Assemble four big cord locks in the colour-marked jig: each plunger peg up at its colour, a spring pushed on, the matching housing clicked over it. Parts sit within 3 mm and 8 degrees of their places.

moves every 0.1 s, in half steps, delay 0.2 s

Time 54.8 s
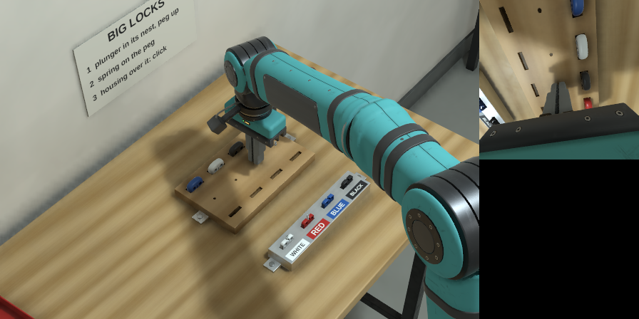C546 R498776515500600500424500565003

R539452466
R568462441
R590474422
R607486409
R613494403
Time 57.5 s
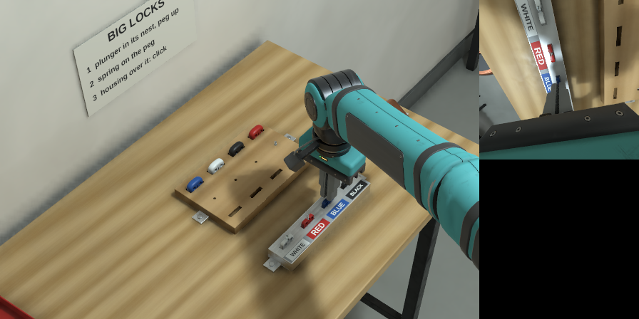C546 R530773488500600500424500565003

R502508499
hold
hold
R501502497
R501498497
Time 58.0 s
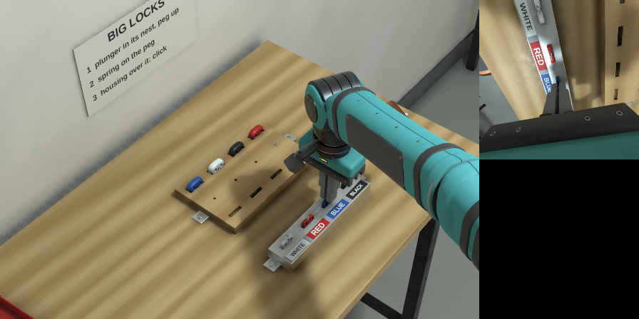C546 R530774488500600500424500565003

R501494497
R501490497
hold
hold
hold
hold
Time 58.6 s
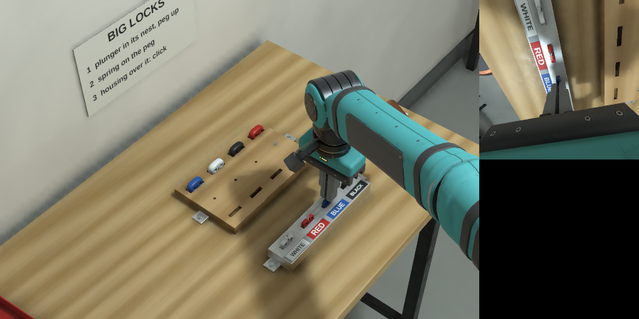C546 R530773488500600500424500565003

R500500500
R499502498
R499504498
R501504497500500500513
hold
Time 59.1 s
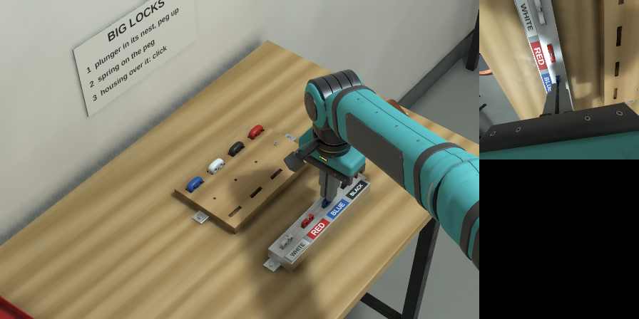C546 R530773488500600500424500565003

hold
hold
R499496498
R499486498
R500472500
R496462508
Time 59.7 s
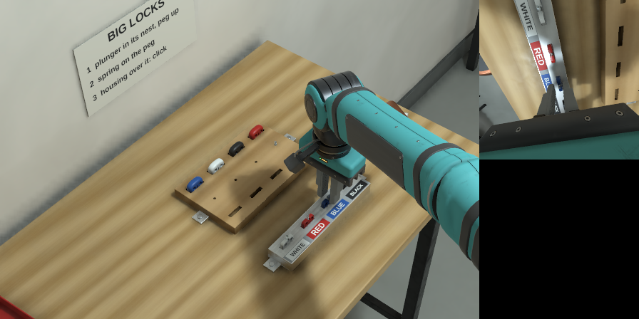C546 R530774488500600500424500565016

R488460519
R472468546
R458480571
R446490595
R437496606
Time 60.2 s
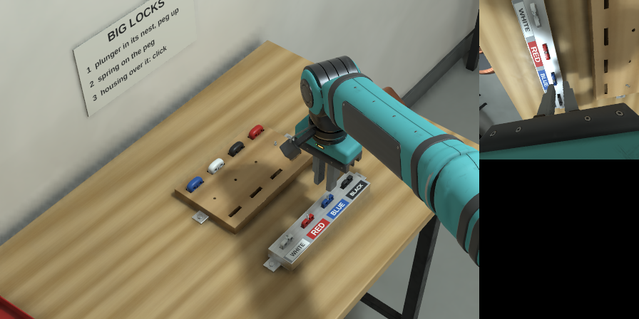C546 R527767493500600500424500565016

R435496612
R434498614
R435506613
R437518606
R450536585
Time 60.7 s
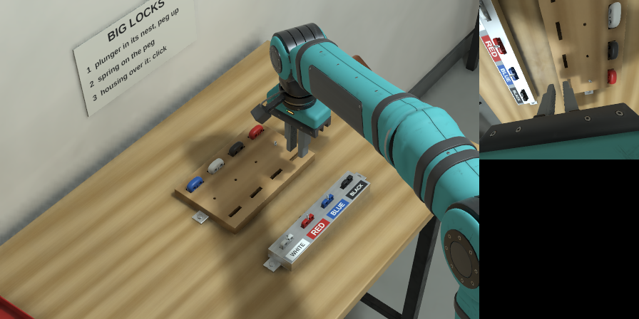C546 R515767515500600500424500565016

R466546557
R483546530
R492536514
R497528503
R500518500
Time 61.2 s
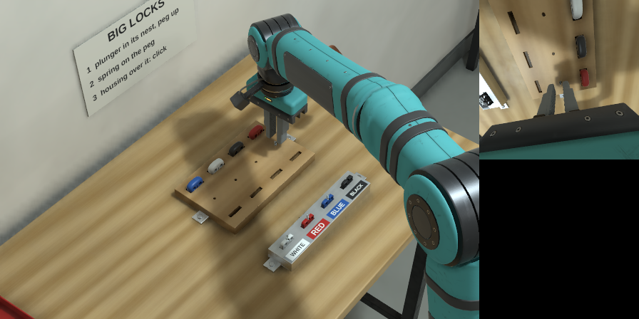C546 R508775527500600500424500565016

hold
R501504497
hold
hold
hold
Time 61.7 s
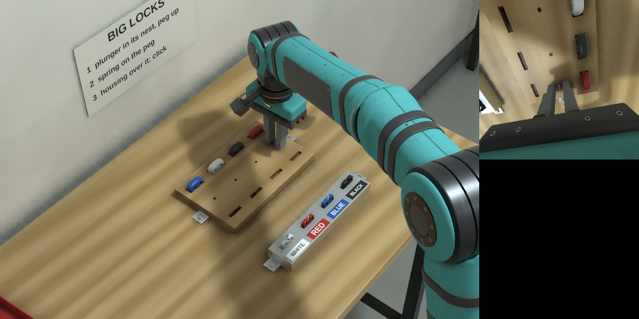C546 R508778527500600500424500565016

R500498500500500500484
hold
hold
R501498497
R501496497
R501488497
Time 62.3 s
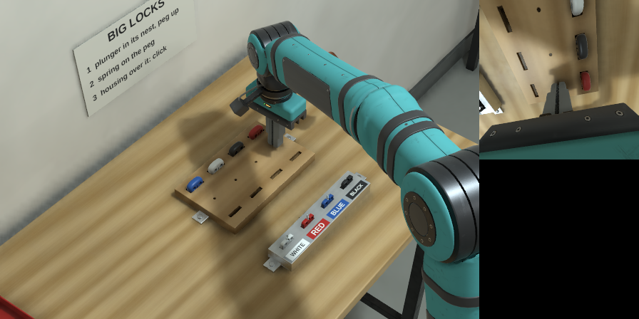C546 R508778527500600500424500565003

R501478497
R501466497
R503454497
R518448485
R537450467
R566462442
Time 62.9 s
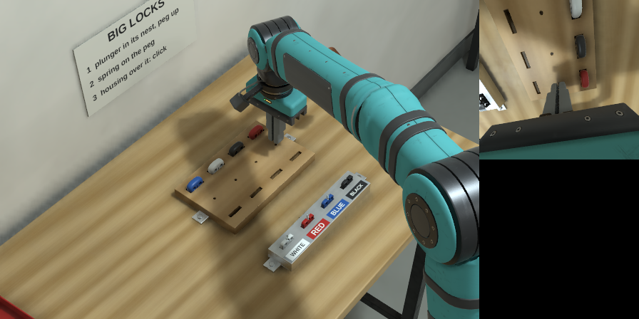C546 R508773527500600500424500565003

R590476422
R606486407
R613494403
R611500403
R603506411
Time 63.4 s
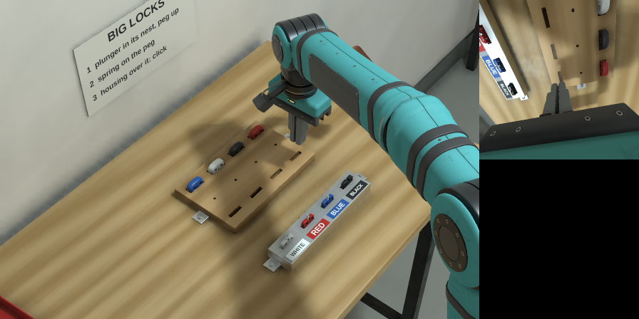C546 R522767515499600500424499565003

R581514430
R557520451
R530518472
hold
hold
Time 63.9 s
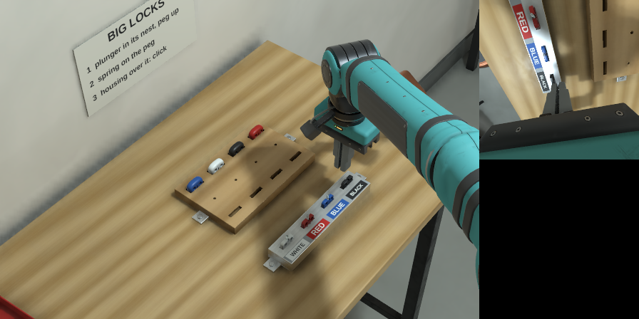C546 R539770500500600500424500565003

hold
hold
R499502498
R499506498
R499508498
R501506497
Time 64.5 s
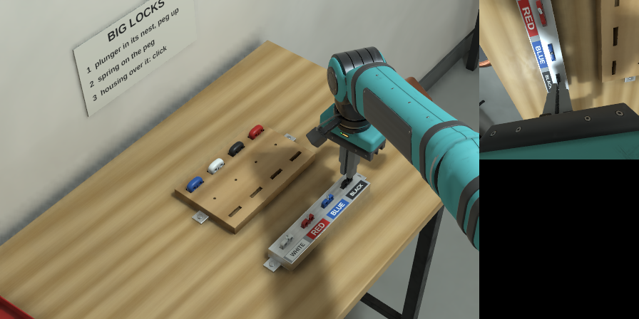C546 R540771499500600500424500565003

R501506497
R501506497
hold
hold
hold
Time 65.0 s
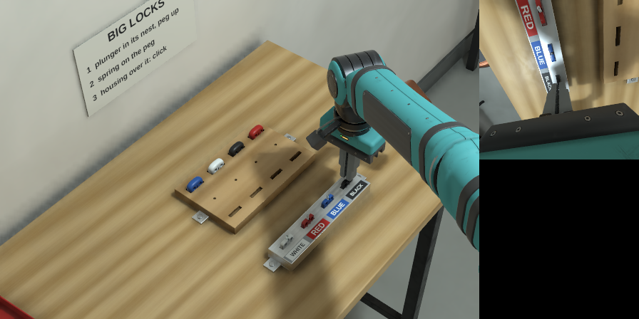C546 R540773499500600500424500565003

hold
R499502498
R499506498
R499510498
R502508499
hold
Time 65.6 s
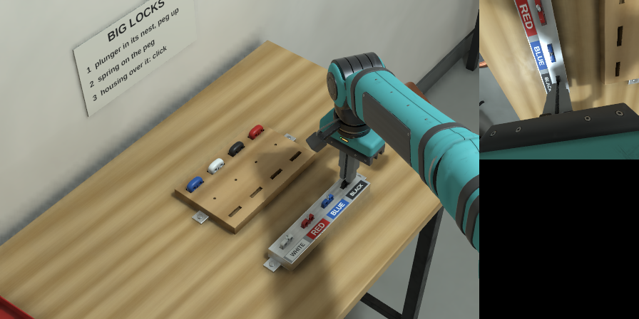C546 R540774499500600500424500565003

hold
R501502497
R501498497
R501494497
R501490497
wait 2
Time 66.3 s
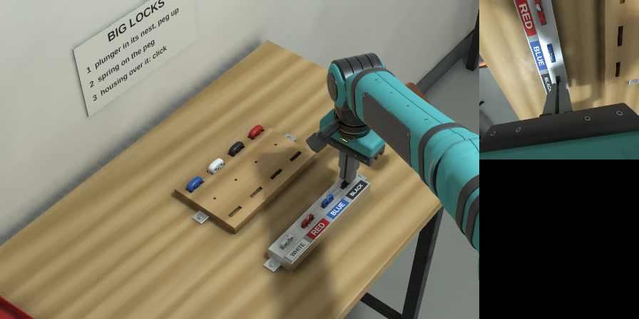C546 R540774499500600500424500565003

hold
hold
R499500498
R499502498
R499504498
R499504498500500500521
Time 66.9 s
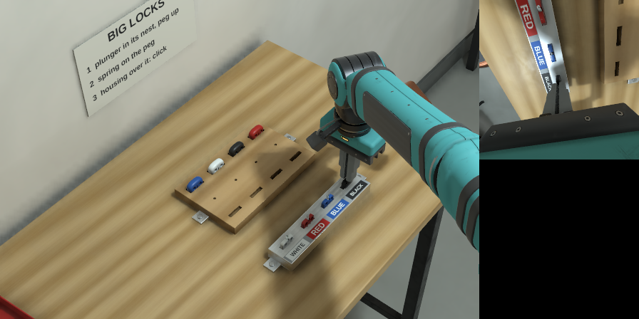C546 R540773499500600500424500565003

hold
hold
hold
R501496497
R501484497
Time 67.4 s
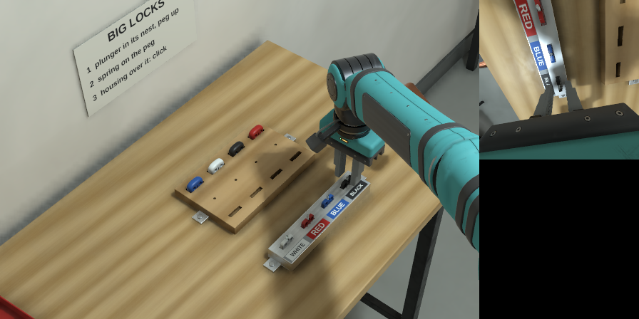C546 R540774499500600500424500565024

R500472500
R488462509
R473460520
R446468544
R422478567
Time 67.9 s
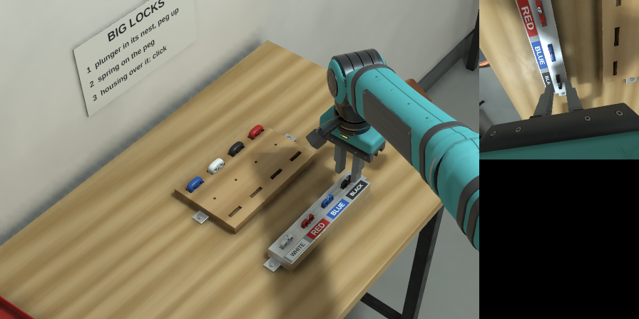C546 R539770500500600500424500565024

R401490584
R389496592
R384498596
R382498597
R382502597
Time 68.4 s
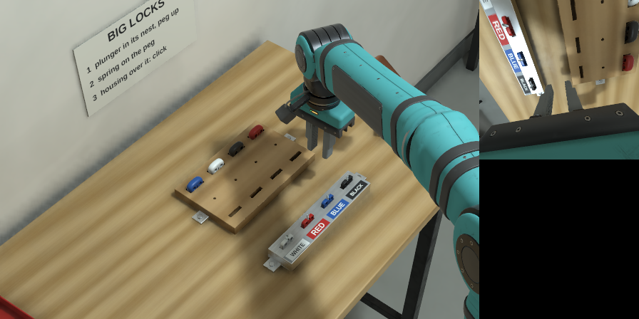C546 R523767514500600500424500565024

R387508593
R407524577
R430540558
R459546534
R478544517
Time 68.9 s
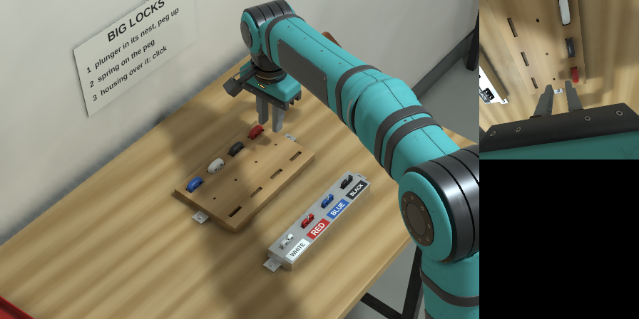C546 R502769532500600500424501565024

R493536505
R500528500
hold
R502508499
hold
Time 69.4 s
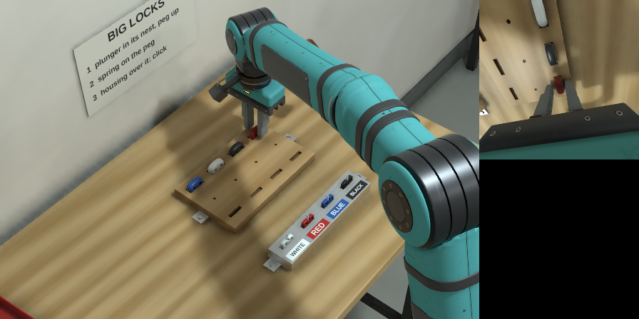C546 R498777535500600500424500565024

hold
hold
hold
R499498498500500500476
hold
